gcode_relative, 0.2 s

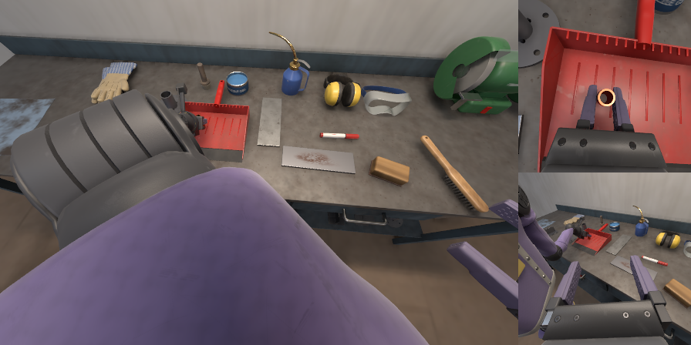R 258 -81 326, 13 98 -12, 99 -13 2, 68. L 186 526 37, 51 52 -68, 71 -70 0, 20. Camera 65 49 508, 29 35 -89, 77 -64 0

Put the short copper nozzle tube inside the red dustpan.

T2 G91 G1 X-0.5 Y-0.4 Z-0.2 A0.0 B0.0 C0.0 S0.3
